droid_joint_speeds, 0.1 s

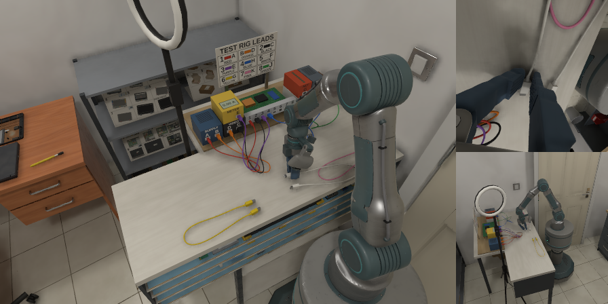R joints 10 21 122 4 51 -89, 408 -56 13, -23 9 -97, -94 23 25, 14. Torso joints 90. Base. Camera -101 427 873, 63 -27 -73, -45 -89 -6

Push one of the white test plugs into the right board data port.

[0.02, -0.19, -0.04, -0.01, 0.23, 0.00, 0.91, 0.001, 0.000, 0.000, 0.00]
